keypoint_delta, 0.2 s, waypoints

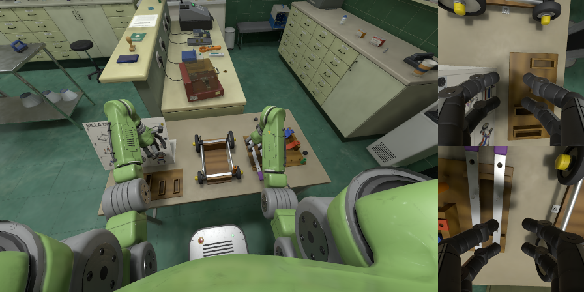R 190 651 433, -6 99 13, -96 -3 -27, 29, tips 18 -23 147, 18 22 147, -18 22 146, -18 -23 147. L -286 607 374, 26 96 -7, 14 -11 -98, 29, tips 18 22 146, 18 -23 147, -18 -22 146, -18 23 147. Base. Head -8 56. Camera 790, 0 83 56, 100 0 0

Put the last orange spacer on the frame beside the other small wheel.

R554512508493499505503500503t500500500i500499500m500499500r500500500 L500500500501499495500500504t500500500i500500500m500500500r500500501 B500500500 E500500
